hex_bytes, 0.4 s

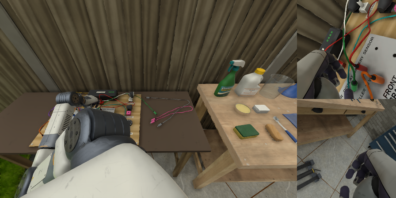R 538 356 -304, 0 100 0, 85 0 52, 6, tips 18 32 106, 18 62 108, 7 44 74, -10 40 66, -22 39 59. L -356 564 494, -19 98 9, -41 0 -91, 11, tips 17 -29 107, 18 -65 108, 6 -43 74, -10 -40 66, -22 -39 59. Base. Head 58 43. Camera 1448, 0 69 73, 100 0 0

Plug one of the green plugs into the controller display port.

800800800800800800EE0800800800800800800800800800800800800800800800800800800800800800E3D8068017F2800800800800800800800800800800800800800800800800800
